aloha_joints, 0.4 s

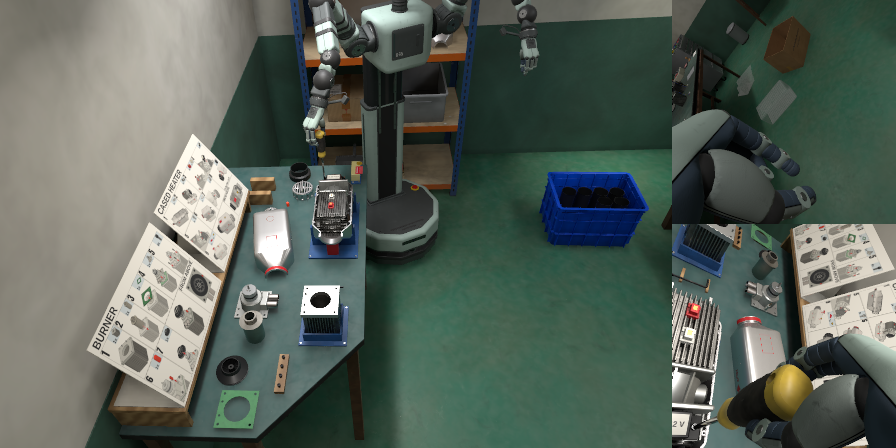R joints 157 31 -17 99 30 -10 11, 472 -528 1116, 4 9 -100, 50 -86 -6, 24, tips 13 19 104, 20 57 106, 6 54 104, -8 36 47. L joints 170 20 -24 121 -13 -16 -42, 453 329 1151, -1 1 -100, -95 30 1, 5, tips 13 -26 104, 13 -52 106, 5 -36 63, -9 -34 56. Torso joints 822. Base. Camera 1854 -951 2060, -70 23 -68, 38 92 -7
[2.965, 0.342, -0.420, 2.107, -0.233, -0.273, -0.737, 0.06, 0.013, -0.026, 0.104, 0.013, -0.052, 0.106, 0.005, -0.036, 0.063, -0.009, -0.034, 0.056, 2.737, 0.548, -0.294, 1.735, 0.532, -0.167, 0.184, 0.30, 0.013, 0.019, 0.104, 0.020, 0.057, 0.106, 0.006, 0.054, 0.104, -0.008, 0.036, 0.047, 0.822, 0.000, 0.000, 0.000]

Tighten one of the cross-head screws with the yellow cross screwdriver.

[2.962, 0.343, -0.418, 2.104, -0.233, -0.272, -0.736, 0.07, 0.013, -0.026, 0.105, 0.013, -0.052, 0.105, 0.005, -0.037, 0.063, -0.009, -0.034, 0.056, 2.818, 0.750, -0.477, 1.548, -0.001, -0.482, -0.737, 0.11, 0.016, 0.042, 0.097, 0.018, 0.043, 0.101, 0.006, 0.045, 0.101, -0.008, 0.036, 0.047, 0.822, 0.000, 0.000, 0.000]
